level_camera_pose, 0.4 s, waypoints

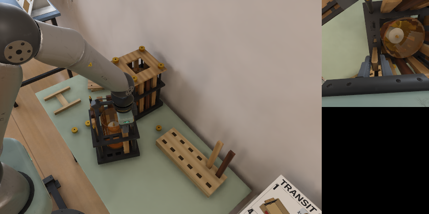R -85 762 509, 0 100 -1, -27 0 96, 22. Base. Camera 985, 5 78 62, 100 -6 0
R479691377500600499473500596022 B500500500

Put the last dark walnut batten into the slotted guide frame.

R479683377500600500473500596022
